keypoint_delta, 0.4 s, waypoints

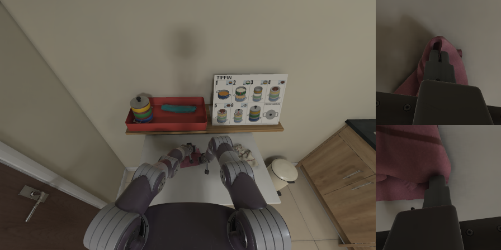R 109 997 512, -12 94 32, 97 5 23, 0. L 34 959 608, 23 80 56, 97 -22 -7, 2. Base. Head 0 48. Camera 1014, 0 74 67, 100 0 0

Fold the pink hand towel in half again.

R500502500500500500500500500 L478496508493492514502490513 B500500500
